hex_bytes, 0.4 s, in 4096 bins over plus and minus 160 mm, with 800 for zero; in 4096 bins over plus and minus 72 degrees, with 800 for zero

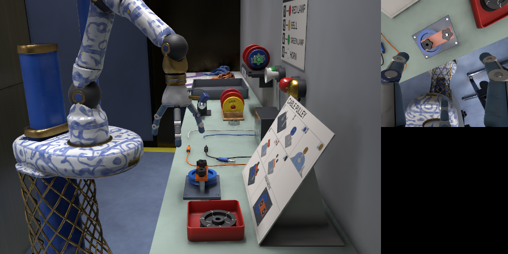R -47 316 1039, 0 100 -1, -85 0 -53, 142, tips 0 -83 146, 71 41 146, -71 41 146. Base. Camera 1345, -1 27 96, 100 3 0

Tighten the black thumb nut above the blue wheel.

done
